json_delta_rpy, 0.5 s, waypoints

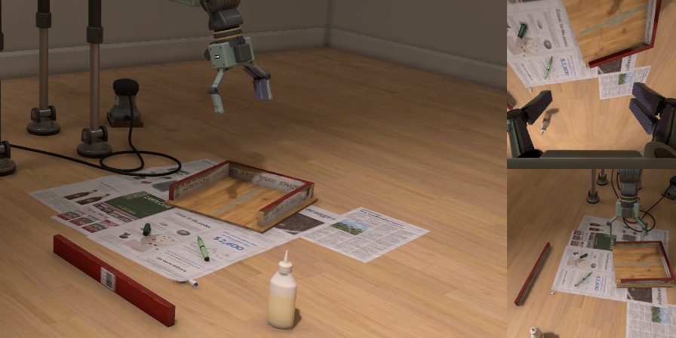R 704 138 278, 28 11 -95, 1 99 12, 120. Camera 2016 -1131 741, -67 67 -32, 69 72 8

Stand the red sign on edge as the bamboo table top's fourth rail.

{"arm": {"position": {"x": 46.7, "y": -134.2, "z": 20.1}, "rotation": {"roll": 11.8, "pitch": 9.8, "yaw": -57.4}}}
